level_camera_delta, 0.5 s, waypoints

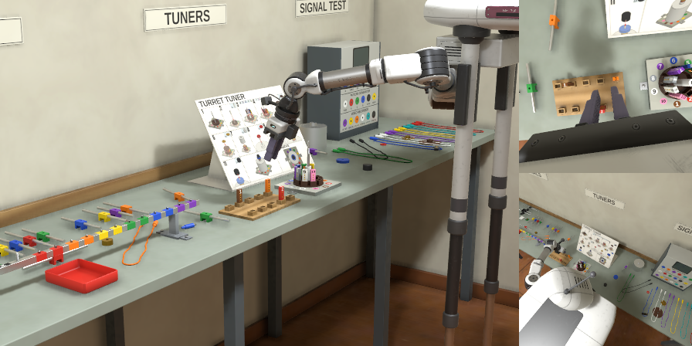R 29 522 2276, -32 93 20, 52 0 85, 21. Base. Camera 659, 0 24 97, 100 1 0

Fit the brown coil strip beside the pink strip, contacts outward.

R446497457500392499503 B500500500
